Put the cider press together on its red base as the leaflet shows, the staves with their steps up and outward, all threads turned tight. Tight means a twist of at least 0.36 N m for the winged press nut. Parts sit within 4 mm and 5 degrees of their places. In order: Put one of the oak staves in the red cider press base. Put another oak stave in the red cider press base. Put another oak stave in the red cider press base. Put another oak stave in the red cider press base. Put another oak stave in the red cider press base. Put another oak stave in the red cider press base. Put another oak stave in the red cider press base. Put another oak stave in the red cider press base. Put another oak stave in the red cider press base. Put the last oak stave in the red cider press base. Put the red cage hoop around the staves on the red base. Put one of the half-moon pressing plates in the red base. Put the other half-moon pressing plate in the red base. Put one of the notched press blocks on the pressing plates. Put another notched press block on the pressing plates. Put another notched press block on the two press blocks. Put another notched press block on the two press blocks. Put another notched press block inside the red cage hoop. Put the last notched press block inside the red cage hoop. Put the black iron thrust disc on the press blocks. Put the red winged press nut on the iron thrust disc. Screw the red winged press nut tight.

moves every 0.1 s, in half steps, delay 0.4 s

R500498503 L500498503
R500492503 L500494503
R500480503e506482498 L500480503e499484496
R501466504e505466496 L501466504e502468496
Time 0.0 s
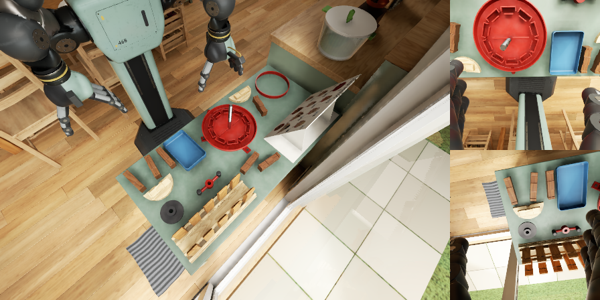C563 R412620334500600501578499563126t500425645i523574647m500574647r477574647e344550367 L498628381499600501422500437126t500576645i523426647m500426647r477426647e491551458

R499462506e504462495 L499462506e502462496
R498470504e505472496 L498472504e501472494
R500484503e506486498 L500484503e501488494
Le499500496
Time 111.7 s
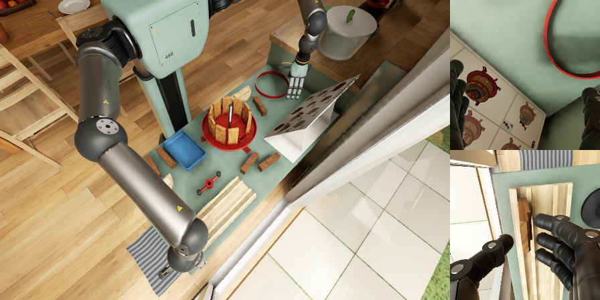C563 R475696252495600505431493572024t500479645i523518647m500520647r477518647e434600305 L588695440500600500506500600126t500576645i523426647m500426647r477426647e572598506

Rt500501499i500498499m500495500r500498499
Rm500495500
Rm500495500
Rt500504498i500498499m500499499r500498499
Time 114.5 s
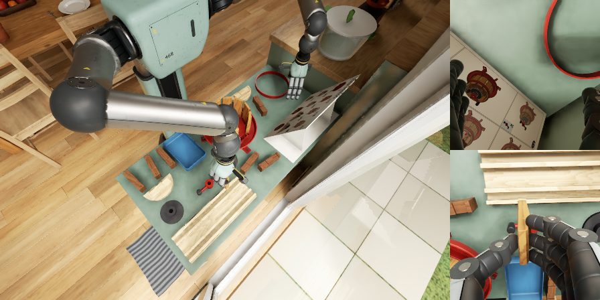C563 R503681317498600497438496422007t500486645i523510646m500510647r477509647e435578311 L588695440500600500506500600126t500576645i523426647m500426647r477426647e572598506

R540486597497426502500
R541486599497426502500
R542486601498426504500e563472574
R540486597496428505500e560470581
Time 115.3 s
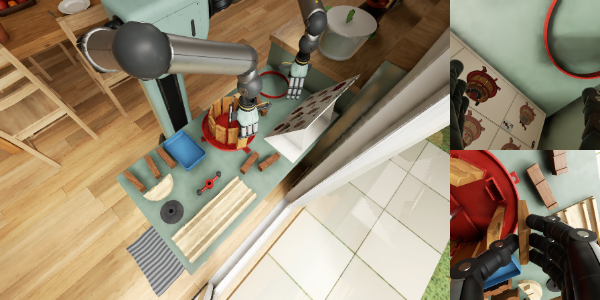C563 R522675361501600492546492412007t500486645i523510646m500510647r477509647e462566334 L588695440500600500506500600126t500576645i523426647m500426647r477426647e572598506

hold
hold
hold
R497498502
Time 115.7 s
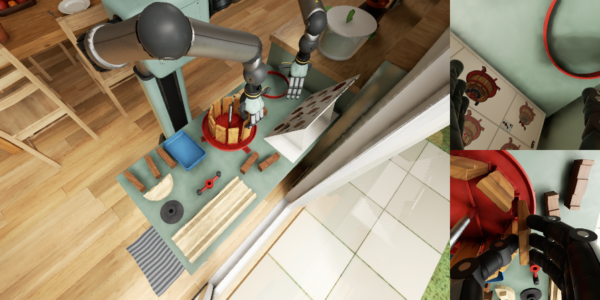C563 R527678372501600491570492429007t500486645i523510646m500510647r477509647e471565345 L588695440500600500506500600126t500576645i523426647m500426647r477426647e572597506

R495502503503498501500
R493504504
R491504505501496502500
R491504508501496502500
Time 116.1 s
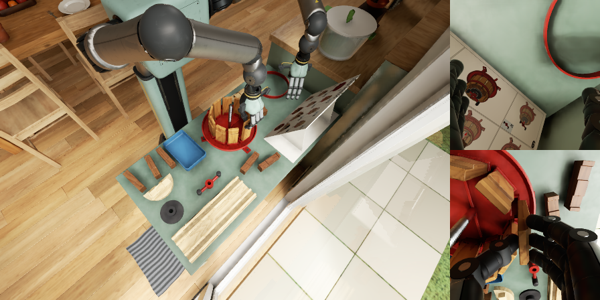C563 R527678372502600491570492429007t500486645i523510646m500510647r477509647e471566345 L588695440500600500506500600126t500576645i523426647m500426647r477426647e572597506

R492504507501496502500
R494504506501498502500
R495506503501498502500
R496508500
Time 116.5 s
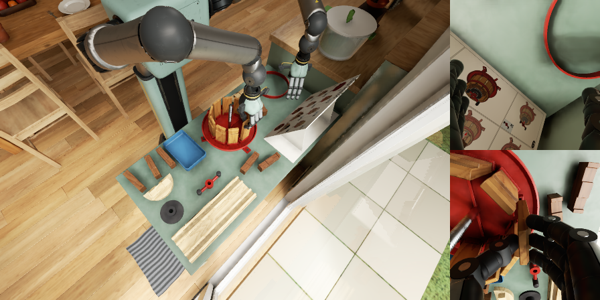C563 R526680373501600492572494431007t500486645i523510646m500510647r477509647e471566345 L588695440500600500506500600126t500576645i523426647m500426647r477426647e572597506

R496508500502500499500
R496506500502500496500
R493506497504500495500
R492506495504500495500
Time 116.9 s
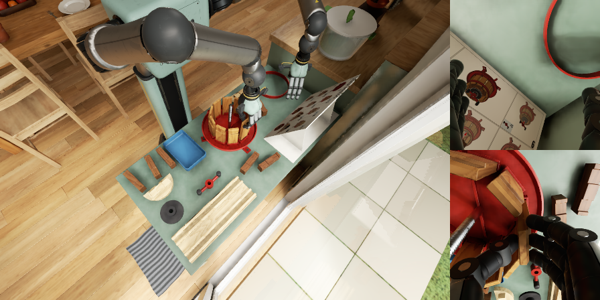C563 R525681374500600493573495432007t500486645i523510646m500510647r477509647e472567345 L588695440500600500506500600126t500576645i523426647m500426647r477426647e572597506

R492508495504500495500t500509497i500495499m500494498
R495508499
R495508499
R496508500
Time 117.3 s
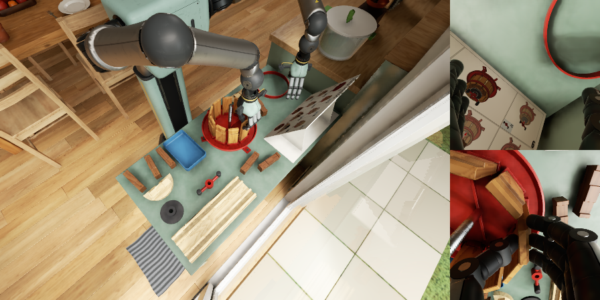C563 R525683374502600495573495432007t500486645i523510646m500510647r477509647e472568343 L588695440500600500506500600126t500576645i523426647m500426647r477426647e572597506

R497508499
R497510499
R496510500
R497508499
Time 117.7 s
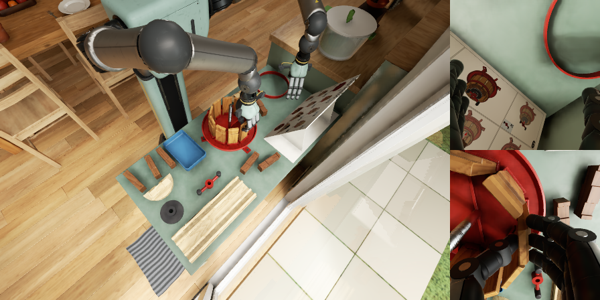C563 R524685373503600496573495432007t500485645i523510647m500510647r477509647e471570341 L588695440500600500506500600126t500576645i523426647m500426647r477426647e572597506

R497498499
hold
hold
hold
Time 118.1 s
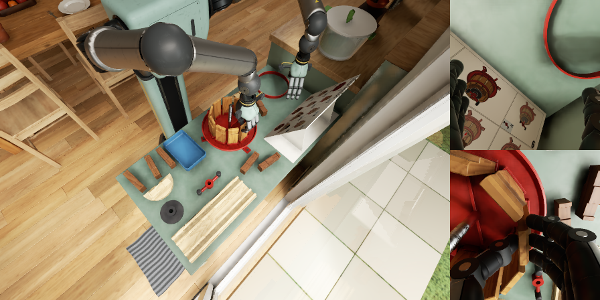C563 R524687373504600496573495432006t500486645i523510647m500510647r477508647e471571340 L588695440500600500506500600126t500576645i523426647m500426647r477426647e572597506

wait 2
Rt500506498i500497499m500497499r500497499 L479486492
R497496499t500501500i500499500m500499500r500499500 L459470482
Rt500499500i500501500m500501500r500501500 L435452469
L415440460
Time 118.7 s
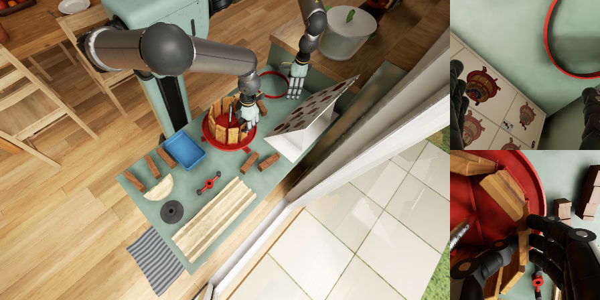C563 R524687373503600496573495432007t500485645i523510647m500510647r477508647e471571340 L588695440500600500506500600126t500576645i523426647m500426647r477426647e572597506

Rt500499500i500501500m500501500r500501500 L409438457e509462460
R497496502i500501500m500501500r500501500 L411438460e507454456
R498484501t500496500i500504500m500504500r500504500 L429452468e504458460
R498468501t500493499i500508499m500508499r500510499 L452468478
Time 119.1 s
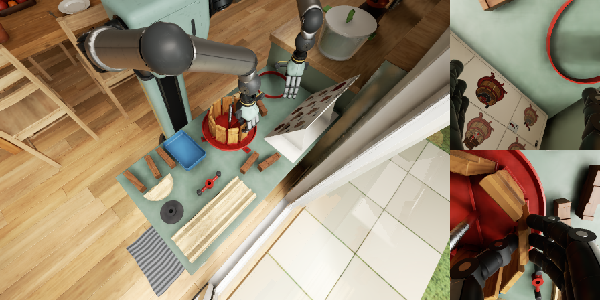C563 R524687373503600496573495432009t500484646i523511648m500511647r477509647e471571340 L580690436500600500506500600126t500576645i523426647m500426647r477426647e572595505

R497446502t500491499i500511499m500511499r500512499 L475482489
R497432502m500509500r500511500
R496442500t500496500i500506500
R497458499r500503500
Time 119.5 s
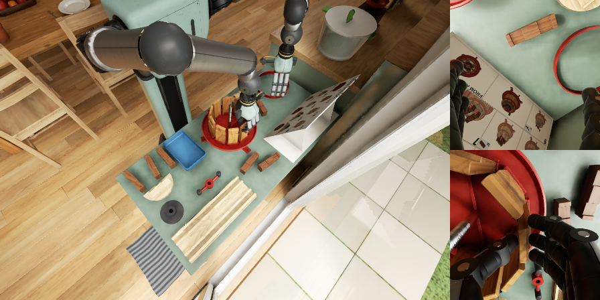C563 R524685373503600496573495432012t500483646i523513648m500512647r477511647e471570340 L562677427501600500506500600126t500576645i523426647m500426647r477426647e573586496

R499478498i500501500
Rm500501500
hold
hold
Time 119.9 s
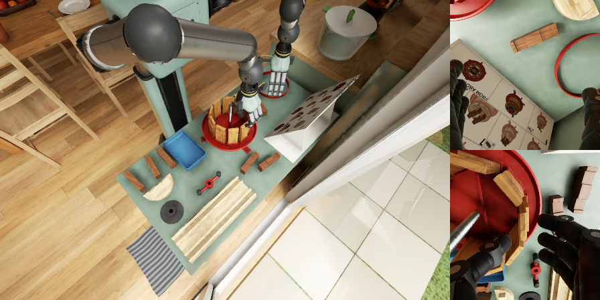C563 R524673374504600496573495432030t500475645i523523647m500523647r477523647e466563341 L559675426500600500506500600126t500576645i523426647m500426647r477426647e573585495

hold
B497505500
B493514500
B488524500
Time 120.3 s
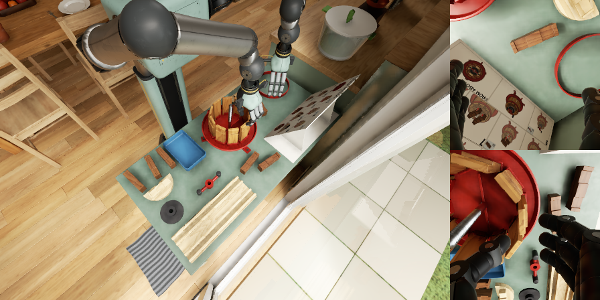C563 R524671373503600496573495432032t500474645i523524647m500524647r477524646e465561341 L559675426500600500506500600126t500576645i523426647m500426647r477426647e573585495

R499498510500500500500 B483533500
B478540500
R500498504 B475547500
B472552500
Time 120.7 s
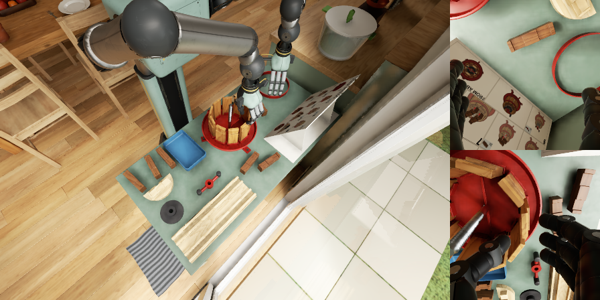C563 R525671376504600497573495432032t500474645i523524647m500524647r477524646e466561344 L560675429500600501506499600126t500576645i523426647m500426647r477426647e574585497

B470556500
B469558500
B469558500
B470556500
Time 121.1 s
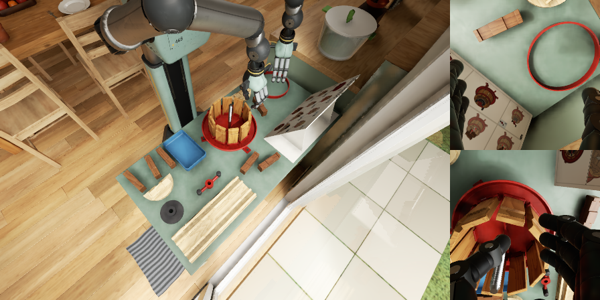C563 R532671398504600497573495432032t500474645i523524647m500524647r477524646e472561362 L567675450500600500506500600126t500576645i523426647m500426647r477426647e580585516

B472553500
B475548500
B478543500
B482534500
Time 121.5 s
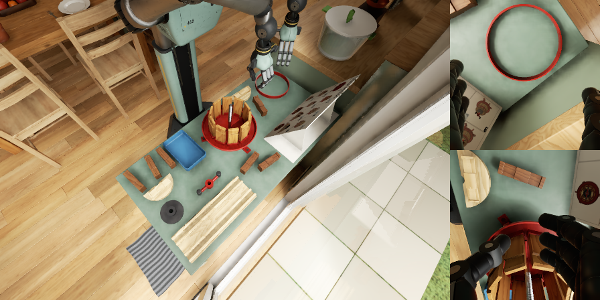C563 R541671426503600497573495432032t500474645i523524647m500524647r477524646e480561389 L576676478500600500506500600126t500576645i523426647m500426647r477426647e588585543

B486526500
B491517500
hold
hold
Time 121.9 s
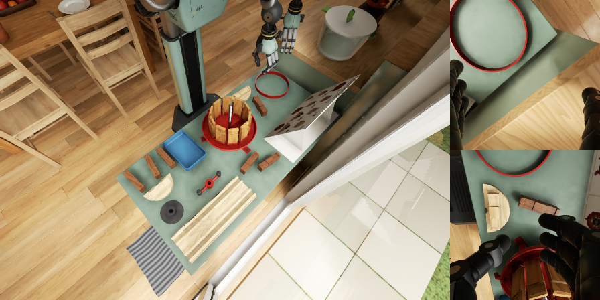C563 R548671447503600497573495432032t500474645i523524647m500524647r477524646e488561412 L583675500500600500506500600126t500576645i523426647m500426647r477426647e596585566

hold
hold
hold
hold
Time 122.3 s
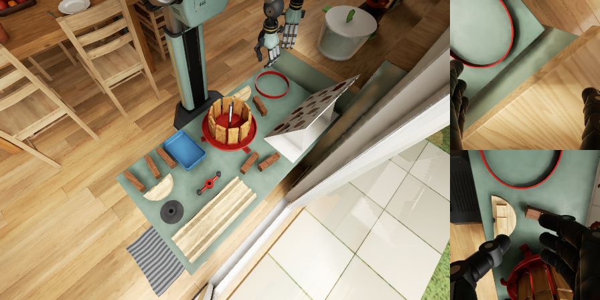C563 R550671454503600497573495432032t500474645i523524647m500524647r477524646e490561421 L585675506500600500506500600126t500576645i523426647m500426647r477426647e599584574

hold
hold
hold
E493500
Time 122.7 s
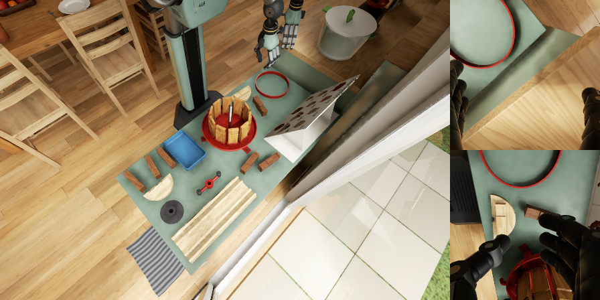C563 R550671453503600497573495432032t500474645i523524647m500524647r477524646e490561421 L585675506500600500506500600126t500576645i523426647m500426647r477426647e599585574

E471502
E442503
E422505
E423504
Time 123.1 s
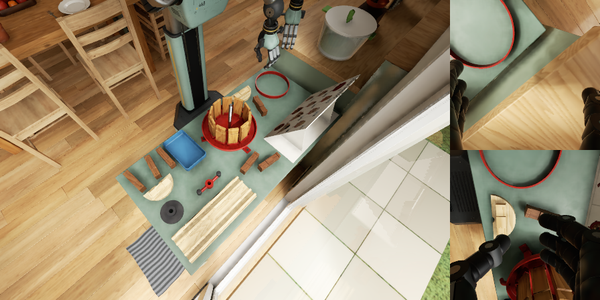C563 R550671453503600497573495432032t500474645i523524647m500524647r477524646e490561421 L585675506500600500506500600126t500576645i523426647m500426647r477426647e599585574

R497498500 L497498500 E446503
hold
hold
hold
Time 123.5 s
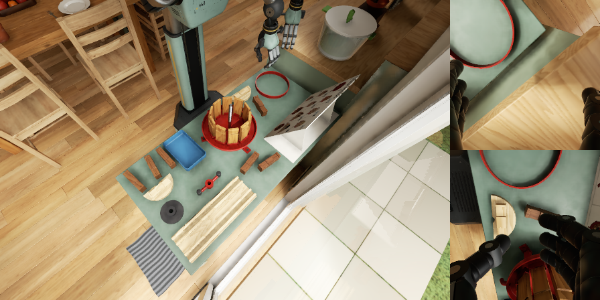C563 R550671453503600497573495432032t500474645i523524647m500524647r477524646e490561421 L585675506500600500506500600126t500576645i523426647m500426647r477426647e599585574

hold
hold
hold
R500504500501514498500t500501500i500499500m500499500r500499500 L488512493496500499500t500498500i500501500m500502500r500502500
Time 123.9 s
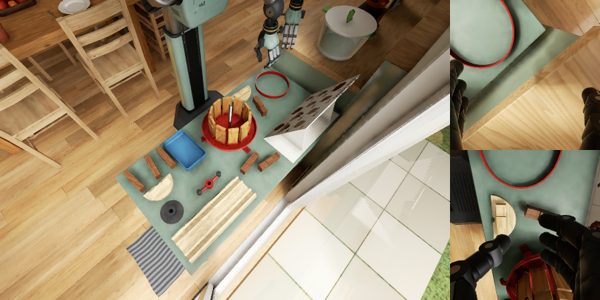C563 R550671453503600497573495432032t500474645i523524647m500524647r477524646e490561421 L585675506500600500506500600126t500576645i523426647m500426647r477426647e599585574

R503512500503532500500 L476530482490500500500t500495500i500505500m500505500r500505500
R507520498506552499500 L465552471484500501500t500492500i500508500m500508500r500508500
R511524498506568499500 L457570464482502501500t500490500i500510500m500509500r500509500
R512526497506574499500 L465586471484502501500t500490500i500510500m500510500r500510500
R493492500498484499500 L498502496497500500500t500499501i500496500m500496500r500496500
R486480502496452499500 Lt500506500
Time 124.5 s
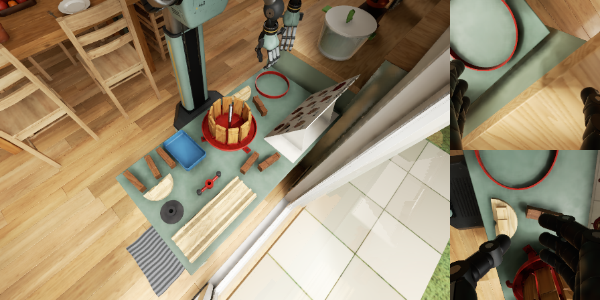C563 R550672453503600497565496424031t500475645i523523647m500523647r477523646e491563420 L582679504500600497506503600126t500573645i523428647m500429647r477429647e599586574

Lt500507500
Lt500505499
L500498500498500499500t500501500
R498500499502504501500 L497498498t500496500i500502500m500502500r500502500
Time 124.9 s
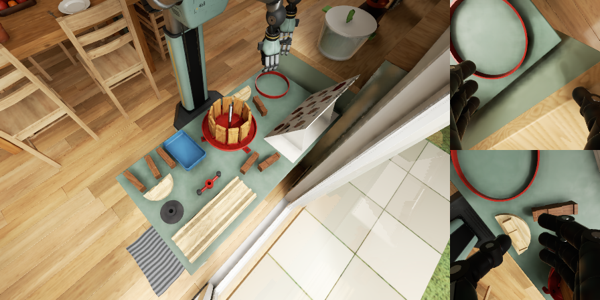C563 R552675453503600499541498409030t500475645i523523647m500523647r477523646e493568418 L580684501499600493506507600110t500565645i523437647m500438647r477438647e600589572

R501504496503516500500 L489494492t500491500i500505500m500505500r500505500
R503512492503532500500 L479490484t500488500i500508500m500508500r500508500
R508520486503552500500 L477492480497500500500t500490500i500510500m500510500r500510500
R512524481506568499500 L477500480496500499500t500493500i500510500m500510500r500510500
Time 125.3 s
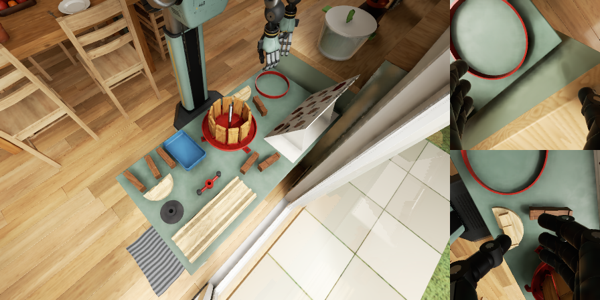C563 R551674453503600498549497413030t500475645i523523647m500523647r477523646e492566419 L580684501500600492506508600123t500571645i523431647m500431647r477431647e600589572

R512526481506576499500 L479508481494500501500t500495500i500511500m500511500r500511500
R512526481504576501500 L482514484494502501500t500495500i500511500m500511500r500511500
R512528484504576501500 L484518488493502500500t500494500i500511500m500511500r500511500
R512528487504576501500 L488522493494500501500t500493500i500511500m500511500r500511500
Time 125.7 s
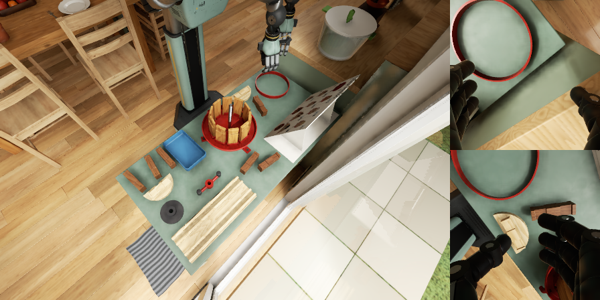C563 R553677451503600499527499404030t500475645i523523647m500523647r477523646e493570417 L576683498500600491506509599104t500561645i523439647m500439647r477439647e601587569

R512528491506576502500 L492522497t500492500i500511500m500511500r500511500
R512528494506578502500 L496520499498500499500t500491500i500511500m500511500r500511500
R512528497506576502500 L497520500t500491500i500511500m500511500r500511500
R511526498505574504500 L499520502t500490500i500512500m500512500r500512500
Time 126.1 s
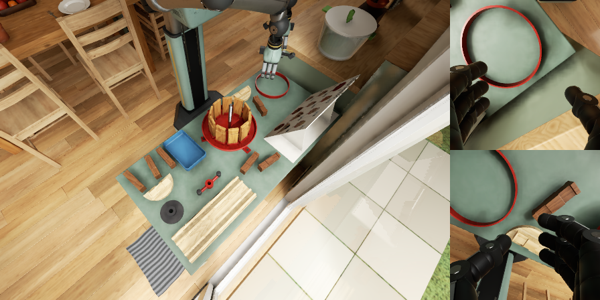C563 R556683447502600502470502405030t500475645i523523647m500523647r477523646e495580413 L573686494500599487507513599085t500555646i523452647m500453647r477453647e602589566

R512526501505576504500 L500518503t500491500i500512500m500511500r500511500
R511526506505576504500 L502518504t500490499i500506499m500506499r500506499
R511526506505576504500 L499518504t500490499i500504499m500504499r500504499e504522505
R512526504504574505500 L500518503t500489500i500502500m500502500r500502500e504524505
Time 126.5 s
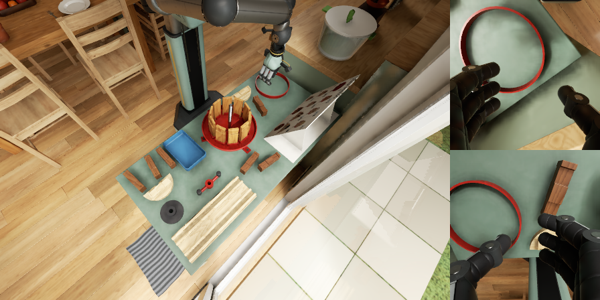C563 R560690446502600505418504443030t500475645i523523647m500523647r477523646e497592410 L572692494500599486507514599060t500545646i523467647m500467647r477467647e603593565

R512526504504576505500 L500518503t500498500i500501500m500501500r500501500
R512526507505578506500e513522512 L500518503t500493498i500505499m500505499r500505499
R511526506505576506500e513512515 L499518502t500498500i500501500m500501500r500501500
R511526506504576508500 L499520504t500495500
